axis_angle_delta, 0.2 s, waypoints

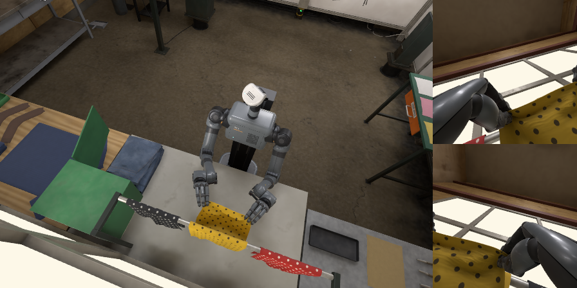R 670 -48 1304, 87 49 10, -9 -5 99, 0, tips 17 37 124, 24 49 125, 6 49 125, -13 47 121. L 656 151 1301, 92 -38 9, 8 -4 -100, 0, tips 16 -38 123, 24 -50 125, 6 -49 125, -13 -48 121. Base. Camera 922 53 2290, -49 -15 -86, -37 93 5

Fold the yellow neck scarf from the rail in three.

right position: -0.9 -0.4 4.0; rotation: 0.50 -0.82 -0.30 1.4; thumb: 0.6 4.1 -2.3; index: -0.2 -2.4 -1.4; middle: 0.0 -1.4 -0.8; ring: 0.0 0.0 0.0
left position: -0.9 -0.4 4.0; rotation: -0.52 -0.70 0.48 1.4; thumb: 0.7 -4.0 -2.3; index: -0.2 2.5 -1.4; middle: 0.0 1.3 -0.8; ring: 0.0 0.0 0.0
base: 0.0 0.0 0.0
